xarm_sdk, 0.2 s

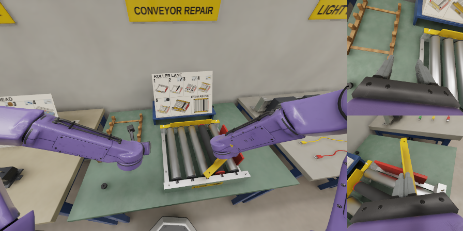R 474 -293 171, 49 -59 -64, -77 -63 -1, 5. L 443 170 176, 64 9 -77, 15 -99 0, 59. Base. Camera 133 3 684, 72 3 -69, 4 -100 0
right.set_servo_cartesian([474.4, -292.6, 171.3, -179.5, -50.1, -51.0])
right.set_gripper_position(44)
left.set_servo_cartesian([442.7, 170.3, 176.0, 179.7, -40.1, 8.7])
left.set_gripper_position(534)
base.move(0.0, 0.0, 0.0)

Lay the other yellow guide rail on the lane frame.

right.set_servo_cartesian([419.9, -238.7, 170.2, -179.5, -50.1, -63.0])
right.set_gripper_position(0)
left.set_servo_cartesian([442.5, 170.4, 176.1, 179.6, -40.1, 8.7])
base.move(0.1, 0.0, 0.0)
